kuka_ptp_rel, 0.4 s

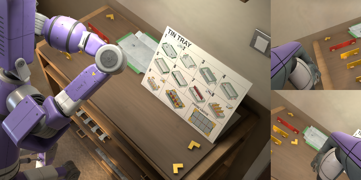R joints 148 14 -70 124 -90 111 -71, 355 40 253, -1 0 -100, 100 0 -1, 0, tips 21 44 80, 18 48 125, 6 44 74, -10 40 66. L joints 31 65 49 122 84 -100 27, 394 399 194, 6 -27 -96, -99 -10 -4, 0, tips 21 -44 80, 18 -48 125, 6 -44 74, -10 -40 66. Torso joints 330. Base. Camera -50 -818 1184, 39 45 -80, 74 -67 -1

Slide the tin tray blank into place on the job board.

R: PTP_REL {A1 0.08, A2 0.00, A3 0.07, A4 -0.04, A5 0.07, A6 0.04, A7 -0.02}
L: PTP_REL {A1 13.78, A2 -3.19, A3 -20.32, A4 -4.61, A5 -5.83, A6 7.10, A7 5.55}
